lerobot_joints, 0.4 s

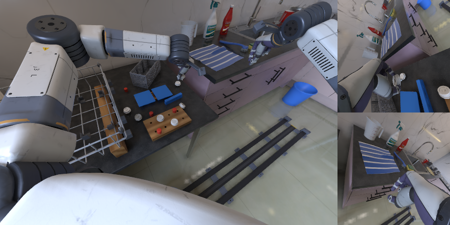R joints 88 34 -67 73 59 -71 31, 743 -202 232, 13 2 -99, 99 9 13, 5, tips 16 32 125, 16 61 125, 6 43 74, -10 40 66, -22 39 60. L joints 105 31 -105 99 57 -66 51, 642 103 159, 20 28 -94, -92 38 -8, 17, tips 15 -24 124, 15 -68 125, 6 -45 62, -10 -42 56, -22 -42 51. Torso joints 569. Base. Camera 122 21 513, 59 17 -79, 28 -96 0
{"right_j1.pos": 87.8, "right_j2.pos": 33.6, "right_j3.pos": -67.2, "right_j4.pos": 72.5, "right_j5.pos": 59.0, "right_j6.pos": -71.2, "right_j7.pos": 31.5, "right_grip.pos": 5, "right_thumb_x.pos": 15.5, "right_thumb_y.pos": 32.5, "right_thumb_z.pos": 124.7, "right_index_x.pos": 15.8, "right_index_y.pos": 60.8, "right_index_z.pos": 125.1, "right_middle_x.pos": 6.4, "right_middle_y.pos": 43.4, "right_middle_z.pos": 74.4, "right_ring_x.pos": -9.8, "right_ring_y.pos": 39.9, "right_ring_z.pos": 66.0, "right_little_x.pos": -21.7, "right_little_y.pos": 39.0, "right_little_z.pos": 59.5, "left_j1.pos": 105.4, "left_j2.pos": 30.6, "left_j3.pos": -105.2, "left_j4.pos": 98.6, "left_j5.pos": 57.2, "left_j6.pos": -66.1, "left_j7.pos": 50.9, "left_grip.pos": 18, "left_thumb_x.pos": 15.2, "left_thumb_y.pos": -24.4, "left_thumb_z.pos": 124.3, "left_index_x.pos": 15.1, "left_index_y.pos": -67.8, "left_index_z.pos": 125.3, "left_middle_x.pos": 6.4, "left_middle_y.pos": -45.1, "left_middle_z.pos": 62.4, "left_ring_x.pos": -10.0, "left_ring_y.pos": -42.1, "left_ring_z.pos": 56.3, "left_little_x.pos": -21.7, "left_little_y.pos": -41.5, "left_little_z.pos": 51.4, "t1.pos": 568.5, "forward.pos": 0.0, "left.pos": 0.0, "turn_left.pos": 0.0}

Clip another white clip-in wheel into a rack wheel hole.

{"right_j1.pos": 87.8, "right_j2.pos": 33.5, "right_j3.pos": -67.2, "right_j4.pos": 72.4, "right_j5.pos": 59.1, "right_j6.pos": -71.3, "right_j7.pos": 31.3, "right_grip.pos": 5, "right_thumb_x.pos": 15.3, "right_thumb_y.pos": 31.7, "right_thumb_z.pos": 124.7, "right_index_x.pos": 16.1, "right_index_y.pos": 61.3, "right_index_z.pos": 125.3, "right_middle_x.pos": 6.3, "right_middle_y.pos": 43.4, "right_middle_z.pos": 74.4, "right_ring_x.pos": -9.9, "right_ring_y.pos": 40.0, "right_ring_z.pos": 65.9, "right_little_x.pos": -21.5, "right_little_y.pos": 39.0, "right_little_z.pos": 59.6, "left_j1.pos": 108.0, "left_j2.pos": 44.6, "left_j3.pos": -98.8, "left_j4.pos": 95.3, "left_j5.pos": 73.8, "left_j6.pos": -59.7, "left_j7.pos": 41.4, "left_grip.pos": 2, "left_thumb_x.pos": 16.3, "left_thumb_y.pos": -38.5, "left_thumb_z.pos": 121.1, "left_index_x.pos": 17.3, "left_index_y.pos": -55.0, "left_index_z.pos": 121.9, "left_middle_x.pos": 6.4, "left_middle_y.pos": -44.3, "left_middle_z.pos": 63.0, "left_ring_x.pos": -10.5, "left_ring_y.pos": -41.7, "left_ring_z.pos": 56.8, "left_little_x.pos": -21.1, "left_little_y.pos": -40.6, "left_little_z.pos": 52.1, "t1.pos": 568.1, "forward.pos": -0.2, "left.pos": 0.2, "turn_left.pos": 0.0}
